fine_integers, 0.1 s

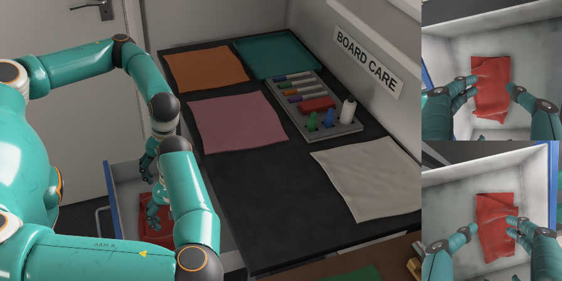R 405 -72 791, -10 1 -99, -98 18 10, 49, tips 0 -33 146, 12 32 146, -12 33 147. L 417 82 791, -10 1 -99, 98 -19 -10, 49, tips 0 34 145, 12 -32 147, -12 -32 147. Base. Camera 324 -682 1622, 21 70 -68, 95 -30 -1
40450,-7220,79144,19684,-23532,-1149,4865,0,-3342,14553,1151,3209,14638,-1151,3256,14666,41693,8156,79111,-23666,-19519,1176,4868,0,3351,14548,1152,-3227,14673,-1152,-3228,14693,0,0,0

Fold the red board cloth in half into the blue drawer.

40811,-7185,78579,20857,-22429,-1222,4952,0,-3323,14557,1151,3246,14639,-1151,3299,14669,42123,8085,78610,-22515,-20755,1236,4976,0,3354,14553,1152,-3237,14675,-1151,-3253,14694,27,-1,0
